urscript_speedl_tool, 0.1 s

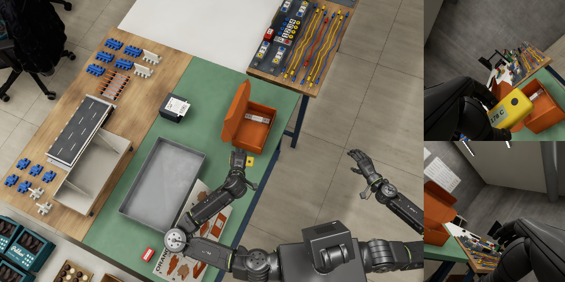R 477 1641 636, -39 69 61, -23 -71 67, 66, tips 13 0 105, 18 79 105, 3 79 105, -11 79 102, -23 80 90. L 0 1526 611, -3 91 41, -19 40 -90, 37, tips 12 -12 104, 17 -62 105, 4 -62 105, -11 -62 102, -23 -58 91. Base. Camera 1853, -7 91 42, 100 8 0

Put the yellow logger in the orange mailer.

speedl(in_tool([-0.003, -0.001, 0.000, 0.00, 0.00, 0.00]), a=5) # right
rq_move(47) # right
set_thumb([0.000, 0.000, 0.000]) # right
set_index([0.000, 0.000, 0.000]) # right
set_middle([0.000, 0.000, 0.000]) # right
set_ring([0.000, 0.000, 0.000]) # right
set_little([0.000, 0.000, 0.000]) # right
speedl(in_tool([0.000, 0.000, 0.000, 0.00, 0.00, 0.00]), a=5) # left
rq_move(185) # left
set_thumb([0.000, 0.000, 0.000]) # left
set_index([0.000, 0.000, 0.000]) # left
set_middle([0.000, 0.000, 0.000]) # left
set_ring([0.000, 0.000, 0.000]) # left
set_little([0.000, 0.000, 0.000]) # left
set_base([0.240, -0.189, 0.14])
